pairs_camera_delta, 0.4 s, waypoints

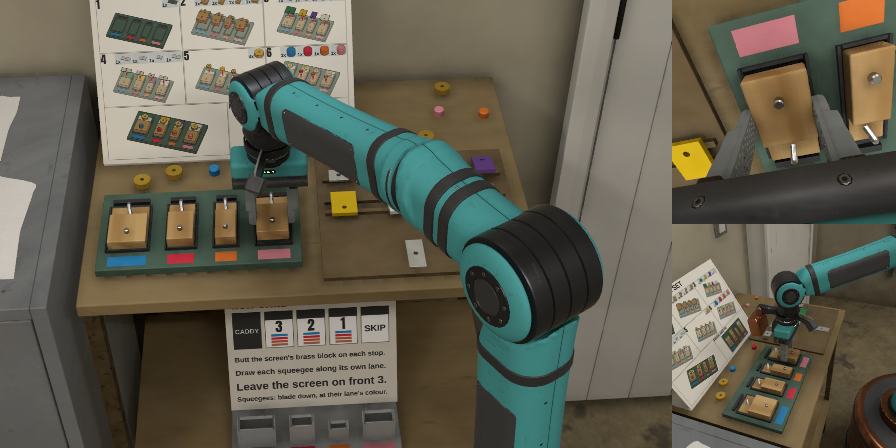R -98 -15 1714, 0 72 69, -100 5 -4, 48. Camera 1211, -1 -73 -69

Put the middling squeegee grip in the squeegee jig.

position x=+1 y=+5 z=+5 grip=-10
